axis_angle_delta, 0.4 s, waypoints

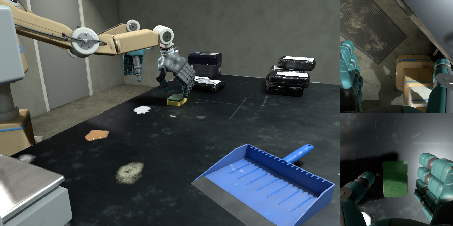R 784 -111 77, 31 19 -93, 70 -71 9, 89, tips 0 -60 181, 43 55 183, 14 55 183, -14 55 183, -43 55 183. L 653 243 81, 0 0 -100, 0 -100 0, 156, tips 0 97 180, 43 -93 183, 14 -93 183, -14 -93 183, -43 -93 183. Camera 372 -1268 406, 29 89 -35, 95 -31 -1

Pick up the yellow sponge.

right position: 0.1 0.0 -3.2; rotation: 0.99 -0.11 0.10 0.4; gripper: 6.3; thumb: 0.0 1.6 0.0; index: 0.0 -1.2 0.0; middle: 0.0 -1.2 0.0; ring: 0.0 -1.2 0.0; little: 0.0 -1.2 0.0
left position: 0.0 0.0 -0.1; rotation: 0.92 0.16 -0.36 0.1
